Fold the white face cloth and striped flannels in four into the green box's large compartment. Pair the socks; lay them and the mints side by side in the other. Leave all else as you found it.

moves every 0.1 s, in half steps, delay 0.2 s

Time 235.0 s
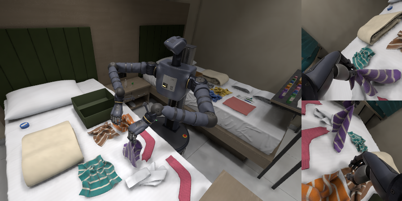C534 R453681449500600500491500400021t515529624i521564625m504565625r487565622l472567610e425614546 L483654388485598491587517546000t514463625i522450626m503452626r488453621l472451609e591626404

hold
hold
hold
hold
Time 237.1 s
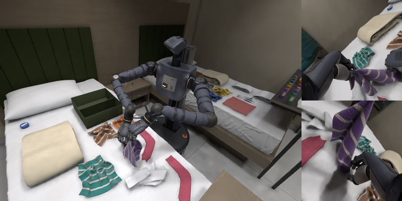C534 R470699420500600500470500405021t515529624i521564625m504565625r487565622l472567610e438627511 L483654388485598491587517546000t514463625i522450626m503452626r488453621l472451609e591626404

R505518487
R503512490
R500508497
R500508500
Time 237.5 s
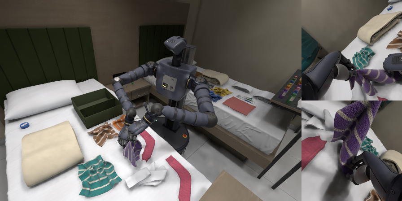C534 R471703417500600500468501405021t515529624i521564625m504565625r487565622l472567610e441630508 L483654388485598491587517546000t514463625i522450626m503452626r488453621l472451609e591626404

R500508500
R500508500
R501506502
R501506502
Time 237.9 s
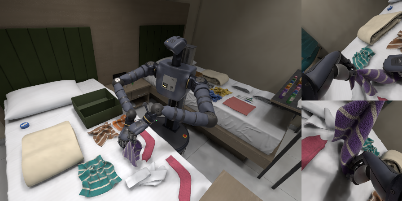C534 R471705416500600500468500405021t515529624i521564625m504565625r487565622l472567610e442632507 L483654388485598491587517546000t514463625i522450626m503452626r488453621l472451609e591626404

R500506500
hold
hold
Ri500501500
